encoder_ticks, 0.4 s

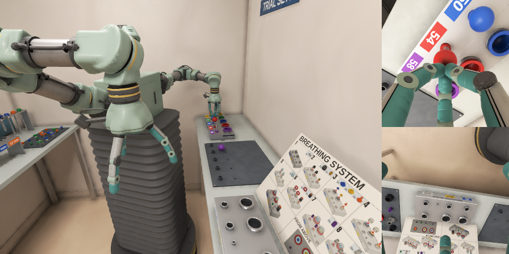R joints 5 121 3 110 -91 104 76, 329 -462 337, 0 0 -100, 0 100 0, 142, tips 0 -82 147, 71 41 147, -71 41 147. L joints 67 93 -72 122 -124 103 87, 310 472 129, 0 0 -100, 0 100 0, 1, tips 0 7 148, 6 -4 148, -9 -5 147. Torso joints 366. Base. Camera 578 -784 583, -31 87 -39, 95 31 -5
2099,3426,2083,3303,1013,3236,2913,142,0,-82,147,71,41,147,-71,41,147,2815,3106,1230,3440,639,3224,3040,1,0,7,148,6,-4,148,-9,-5,147,366,0,0,2048

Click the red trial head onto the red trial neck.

2099,3426,2083,3302,1014,3236,2913,142,0,-82,147,71,41,147,-71,41,147,2807,3103,1222,3437,638,3206,3048,0,0,2,145,0,-1,145,-3,-2,145,366,0,0,2048
